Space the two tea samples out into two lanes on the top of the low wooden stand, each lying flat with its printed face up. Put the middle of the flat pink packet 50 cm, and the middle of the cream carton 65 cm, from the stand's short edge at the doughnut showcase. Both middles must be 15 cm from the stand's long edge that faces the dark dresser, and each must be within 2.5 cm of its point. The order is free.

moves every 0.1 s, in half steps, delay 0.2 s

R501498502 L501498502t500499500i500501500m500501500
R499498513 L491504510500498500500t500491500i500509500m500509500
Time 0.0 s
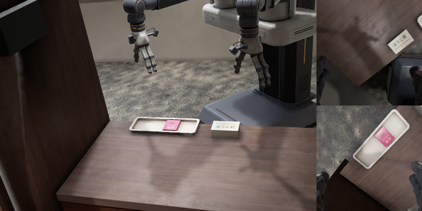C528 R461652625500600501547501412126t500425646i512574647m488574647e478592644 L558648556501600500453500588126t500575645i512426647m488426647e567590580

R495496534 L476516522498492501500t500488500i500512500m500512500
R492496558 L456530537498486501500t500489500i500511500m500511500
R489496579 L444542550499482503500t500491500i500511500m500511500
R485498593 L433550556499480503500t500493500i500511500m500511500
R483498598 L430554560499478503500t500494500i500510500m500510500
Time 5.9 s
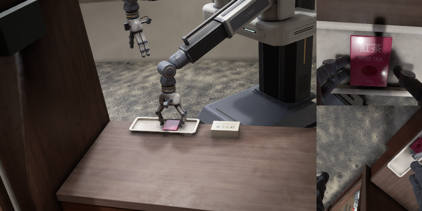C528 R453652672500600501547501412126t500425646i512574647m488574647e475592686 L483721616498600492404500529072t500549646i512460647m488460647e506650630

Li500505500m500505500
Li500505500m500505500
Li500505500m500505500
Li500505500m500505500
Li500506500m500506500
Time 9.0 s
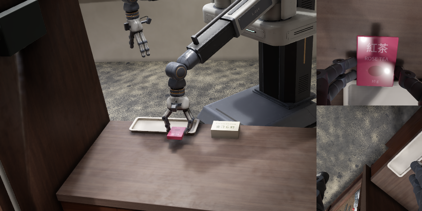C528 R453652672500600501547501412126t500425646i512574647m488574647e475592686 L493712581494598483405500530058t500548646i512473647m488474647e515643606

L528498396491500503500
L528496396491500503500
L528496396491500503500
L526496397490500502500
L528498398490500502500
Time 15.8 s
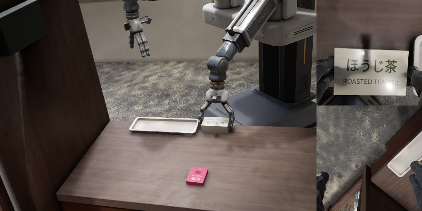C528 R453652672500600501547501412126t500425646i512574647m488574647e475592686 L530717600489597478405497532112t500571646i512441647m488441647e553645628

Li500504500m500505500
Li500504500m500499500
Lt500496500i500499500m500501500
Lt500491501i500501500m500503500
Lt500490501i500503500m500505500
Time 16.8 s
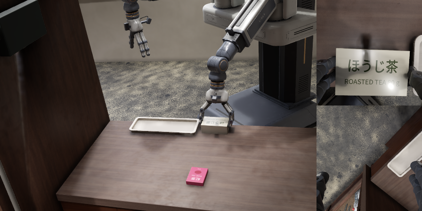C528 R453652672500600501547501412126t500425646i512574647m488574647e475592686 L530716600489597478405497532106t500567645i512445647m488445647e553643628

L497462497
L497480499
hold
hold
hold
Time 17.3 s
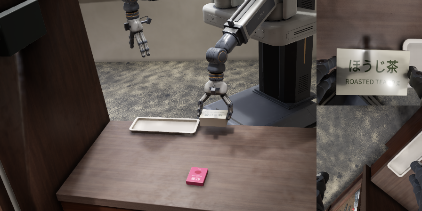C528 R453652672500600501547501412126t500425646i512574647m488574647e475592686 L529708599489597478405497532106t500568645i512445647m488445647e553637628

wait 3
L504498475
L508498446
L511498415
L512496400
L514496388500498500500
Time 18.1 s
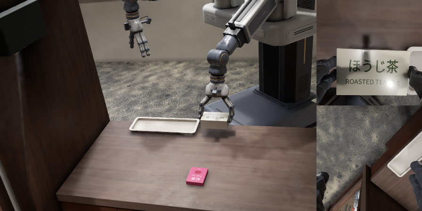C528 R453652672500600501547501412126t500425646i512574647m488574647e475592686 L531708590489597479405497532106t500568645i512445647m488445647e553638620

L515496386
L515496384
L515498386
L514496386498498501500
L514496386
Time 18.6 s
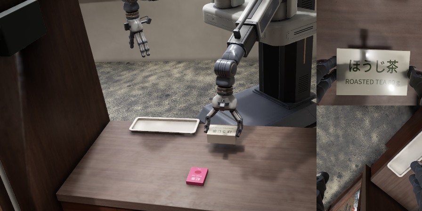C528 R453652672500600501547501412126t500425646i512574647m488574647e475592686 L534708561489597479405496532106t500568645i512445647m488445647e554639594

L515496386
L515496386
L515496386
L514498386
L513502391
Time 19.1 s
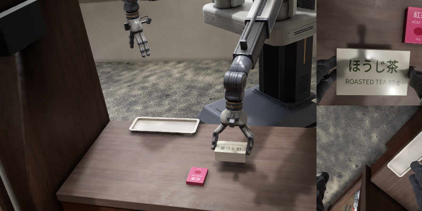C528 R453652672500600501547501412126t500425646i512574647m488574647e475592686 L538708532489597479405496531106t500568645i512445647m488445647e555641567

L511510402498498501500
L509526439
L504538475
L502538499
L501526502
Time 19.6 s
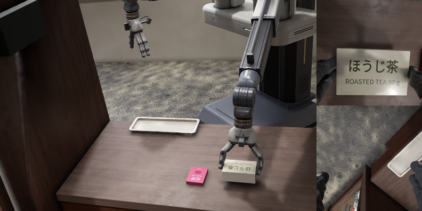C528 R453652672500600501547501412126t500425646i512574647m488574647e475592686 L540714512489597479405496530106t500568645i512445647m488445647e555646548

L501512504
L501502502
hold
hold
Lt500496501i500503500m500503500
L500496500t500499500i500500501m500500501
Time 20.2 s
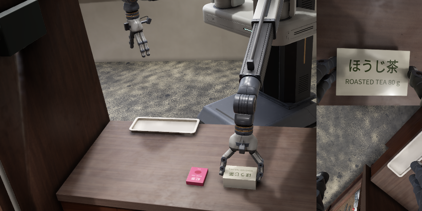C528 R453652672500600501547501412126t500425646i512574647m488574647e475592686 L540718513489597478405496530106t500568645i512445646m488445647e555649548

L500494500t500502500i500498500m500498500
L501490502t500503500i500497500m500497500
L501474502t500504500i500497500m500497500
L501454502t500506500i500489500m500490500
L501430502t500504501i500488501m500488501
L501412502t500503500
L503402508i500492499m500491499
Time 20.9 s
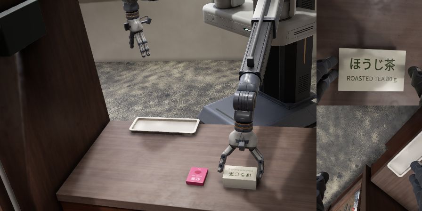C528 R453652672500600501547501412126t500425646i512574647m488574647e475592686 L540712513489597478405496530120t500575645i512437647m488437647e556643549

L506402515t500499500i500495499m500495499
L506406523
L508414527
L506434523
L506454517
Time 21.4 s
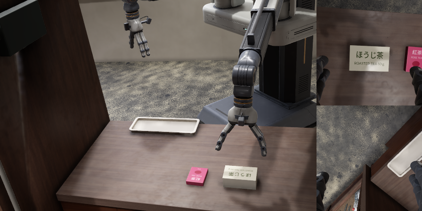C528 R453652672500600501547501412126t500425646i512574647m488574647e475592686 L541689516489597478405496530126t500575646i512426646m488427647e557623553

L503476509
hold
L501496502
hold
hold
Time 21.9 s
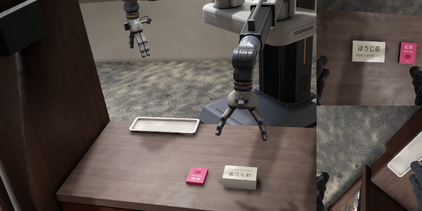C528 R453652672500600501547501412126t500425646i512574647m488574647e475592686 L542681519489597478405496530126t500575646i512426646m488426647e558618556

hold
hold
hold
hold
hold
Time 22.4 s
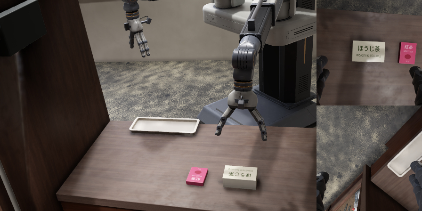C528 R453652672500600501547501412126t500425646i512574647m488574647e475592686 L542681519489597478405496530126t500575646i512426646m488426647e558618556

hold
hold
hold
hold
hold
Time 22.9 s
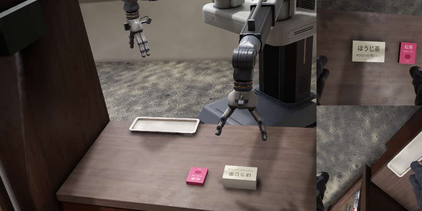C528 R453652672500600501547501412126t500425646i512574647m488574647e475592686 L542681519489597478405496530126t500575646i512426646m488426647e558618556

done
